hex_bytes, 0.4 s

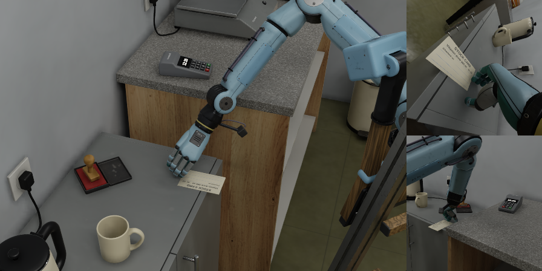R -47 1085 1241, -38 90 21, -37 7 -93, 44, tips 15 17 124, 20 76 125, 5 76 125, -12 77 122, -27 79 110. Camera 1103, 1 61 79, 100 -1 0

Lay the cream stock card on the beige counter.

7A87ED76080E81F760A0B7FF83F8007E879F7F77F37BF8018007BE8007FF7E4800
